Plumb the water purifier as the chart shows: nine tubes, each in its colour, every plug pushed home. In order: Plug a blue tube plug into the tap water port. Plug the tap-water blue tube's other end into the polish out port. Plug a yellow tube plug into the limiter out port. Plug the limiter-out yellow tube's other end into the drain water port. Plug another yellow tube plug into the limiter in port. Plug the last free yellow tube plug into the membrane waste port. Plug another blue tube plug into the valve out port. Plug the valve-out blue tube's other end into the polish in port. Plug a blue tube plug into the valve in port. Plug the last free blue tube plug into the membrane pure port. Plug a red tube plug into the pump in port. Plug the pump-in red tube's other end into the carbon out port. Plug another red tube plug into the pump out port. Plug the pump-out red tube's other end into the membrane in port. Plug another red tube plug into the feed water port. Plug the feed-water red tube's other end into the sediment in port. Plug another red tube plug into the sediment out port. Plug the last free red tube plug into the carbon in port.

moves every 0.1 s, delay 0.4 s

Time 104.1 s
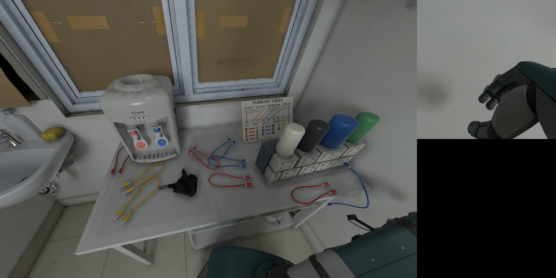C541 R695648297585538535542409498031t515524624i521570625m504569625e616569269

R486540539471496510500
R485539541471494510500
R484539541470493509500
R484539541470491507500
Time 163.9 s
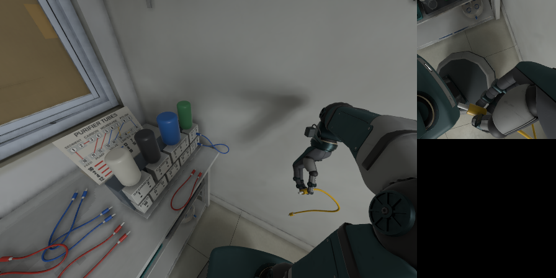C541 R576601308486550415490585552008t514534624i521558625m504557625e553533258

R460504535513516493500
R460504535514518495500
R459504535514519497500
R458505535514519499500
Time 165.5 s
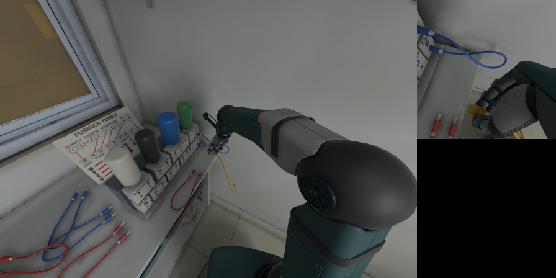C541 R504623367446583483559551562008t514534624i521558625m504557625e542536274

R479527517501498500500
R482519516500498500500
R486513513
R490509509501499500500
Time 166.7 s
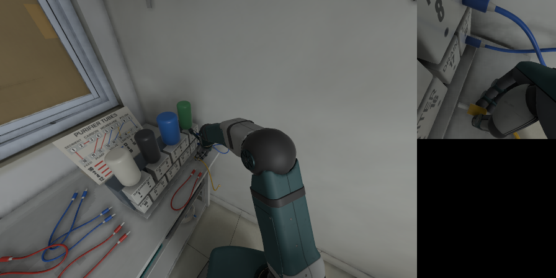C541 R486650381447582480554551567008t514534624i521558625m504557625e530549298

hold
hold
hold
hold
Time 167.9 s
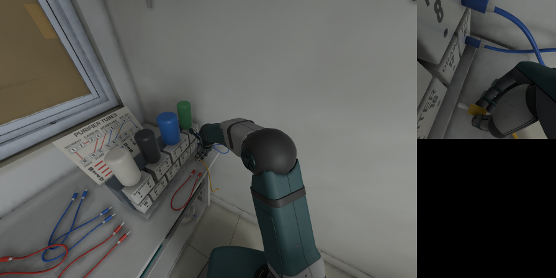C541 R487650381447583480554551567008t514534624i521558625m504557625e530549297

hold
hold
hold
hold
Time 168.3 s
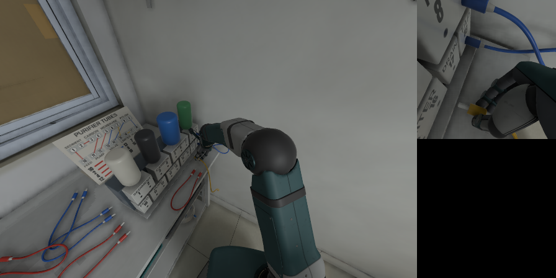C541 R487650381447583480554551567008t514534624i521558625m504557625e530549297

hold
hold
hold
hold
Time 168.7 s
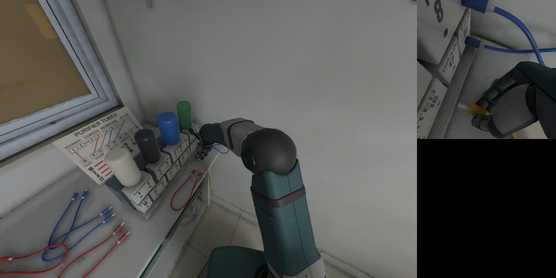C541 R487650381447583480554551567008t514534624i521558625m504557625e530549297

hold
hold
hold
hold
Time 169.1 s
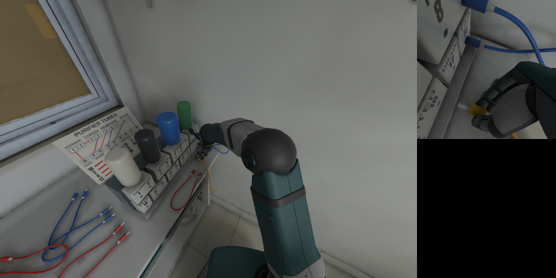C541 R487650381447583480554551567008t514534624i521558625m504557625e530549297

hold
R497499501499499499500
R493499502498498499500
R491500502497498499500
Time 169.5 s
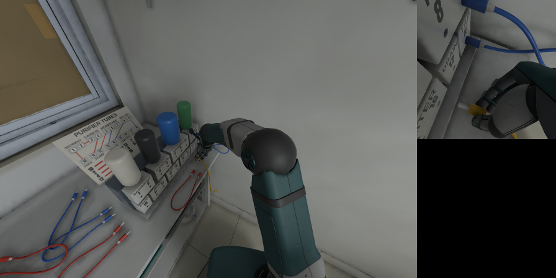C541 R487650381447583480554551567008t514534624i521558625m504557625e530549297

R492500502497498499500
R492500503497498499500
R492499503498498499500
R494500502
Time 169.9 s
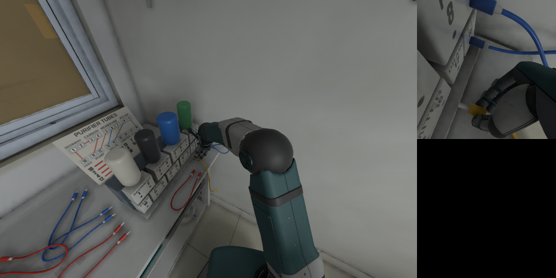C541 R485649381448583478553551567008t514534624i521558625m504557625e529550298

R496500502
R496500502500499500500
R495500503
hold
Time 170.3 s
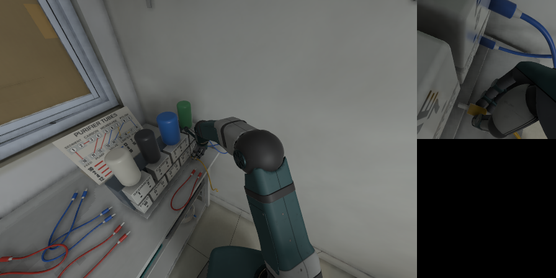C542 R481649382450583473552553567008t514534624i521558625m504557625e527553301

hold
hold
R500499500
hold
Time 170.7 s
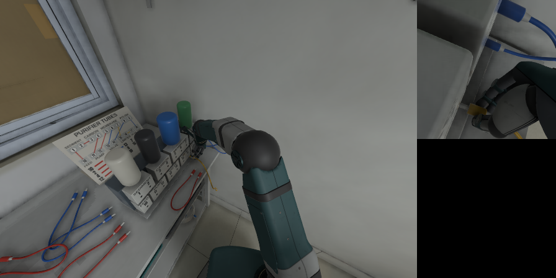C541 R480650383451583473551553567008t514534624i521558625m504557625e526554302

hold
hold
hold
hold
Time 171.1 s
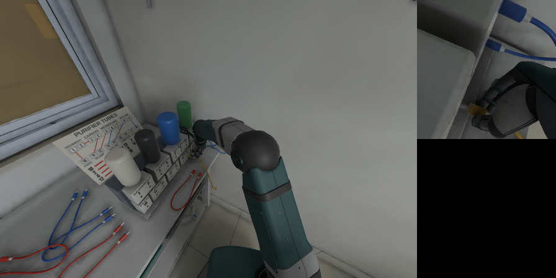C541 R479649383451583473551553567008t514534624i521558625m504557625e526554302

hold
hold
hold
hold
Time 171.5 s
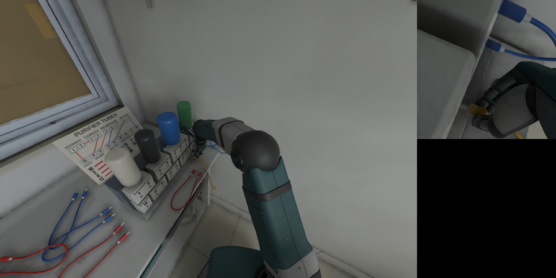C541 R479649383451583473551553567008t514534624i521558625m504557625e526554302

hold
hold
hold
R499499500t503518493i499487495m501493497
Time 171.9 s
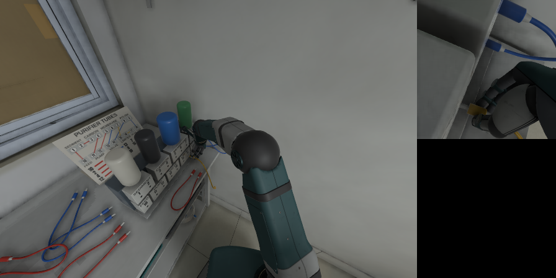C541 R479649383451583473551553567008t514534624i521558625m504557625e526554302

R497499500t503524490i499483493m501491496
R494499501500499500500t503525490
R492499502i499482493
R491499503500499500500
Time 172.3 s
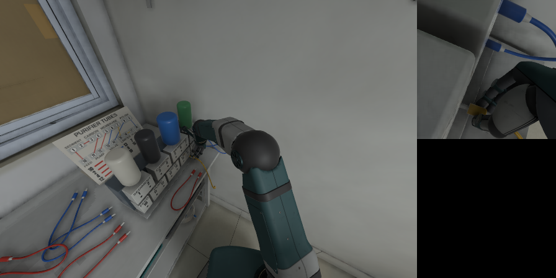C541 R479649383451583473551553567008t514534624i521558625m504557625e526554302

R492499503500499500500t503525490
R492499504i499481492
R491500503501499500500
hold
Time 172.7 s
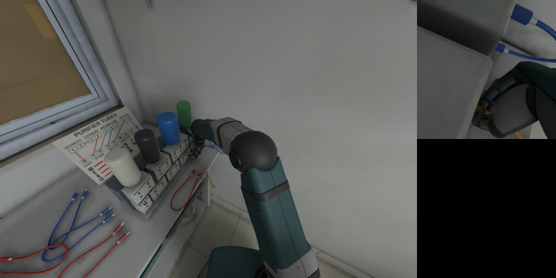C541 R477649383451583472551553568007t514536624i521559626m504557625e525555303

R495499501
hold
hold
hold
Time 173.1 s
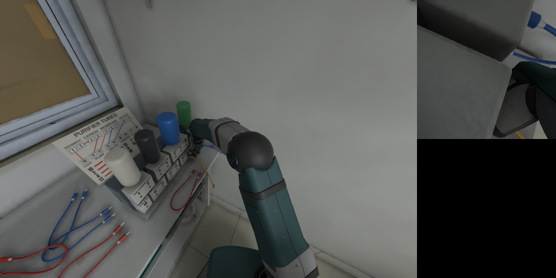C541 R476649384452583471550553568007t513536624i522559626m504557626e524556304

hold
R495499501
hold
hold
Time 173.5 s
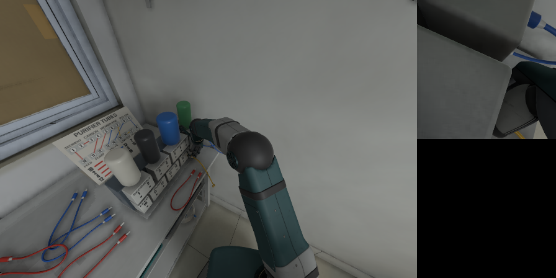C541 R476649384451583471550553568007t513536624i522559626m504557626e524556304

hold
hold
hold
R495499501
